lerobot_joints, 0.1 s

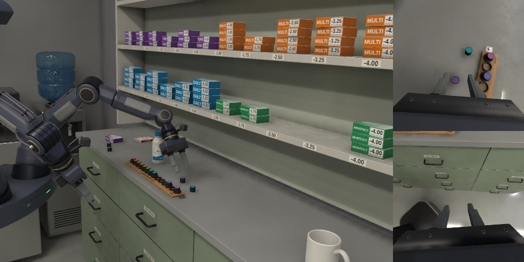R joints 13 16 -4 102 13 46 103, 489 -276 95, 32 38 -87, 76 -65 0, 42. L joints -22 59 -45 59 49 52 116, 715 132 61, 42 -33 -84, -62 -78 0, 43. Torso joints 522. Camera 941 -1275 548, -12 97 -23, 99 13 4
{"right_j1.pos": 12.8, "right_j2.pos": 15.6, "right_j3.pos": -4.0, "right_j4.pos": 101.5, "right_j5.pos": 13.3, "right_j6.pos": 46.4, "right_j7.pos": 103.0, "right_grip.pos": 38, "left_j1.pos": -22.5, "left_j2.pos": 59.0, "left_j3.pos": -44.5, "left_j4.pos": 58.9, "left_j5.pos": 48.8, "left_j6.pos": 51.6, "left_j7.pos": 116.4, "left_grip.pos": 39, "t1.pos": 521.5}

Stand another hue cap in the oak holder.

{"right_j1.pos": 12.8, "right_j2.pos": 15.5, "right_j3.pos": -4.0, "right_j4.pos": 101.6, "right_j5.pos": 13.3, "right_j6.pos": 46.4, "right_j7.pos": 103.0, "right_grip.pos": 38, "left_j1.pos": -21.5, "left_j2.pos": 59.5, "left_j3.pos": -44.0, "left_j4.pos": 59.3, "left_j5.pos": 49.6, "left_j6.pos": 49.9, "left_j7.pos": 115.5, "left_grip.pos": 39, "t1.pos": 521.6}
